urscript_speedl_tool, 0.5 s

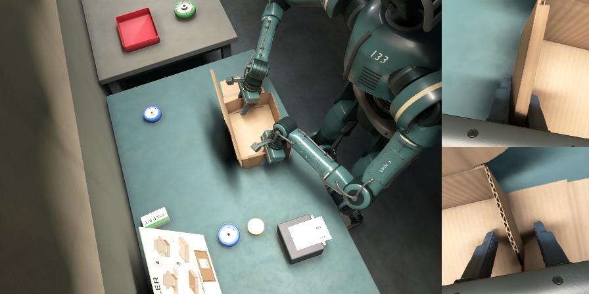R -44 1263 884, -34 94 -7, -23 -1 97, 49. L 29 1265 640, -34 94 -7, -22 0 98, 14. Base. Camera 1290, -9 87 49, 100 10 0

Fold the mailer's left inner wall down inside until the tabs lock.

speedl(in_tool([-0.039, 0.002, -0.026, 0.00, -0.17, 0.00]), a=5) # right
rq_move(215) # right
speedl(in_tool([0.000, 0.000, 0.000, 0.00, 0.00, 0.00]), a=5) # left
rq_move(224) # left
set_base([0.000, 0.000, 0.000])
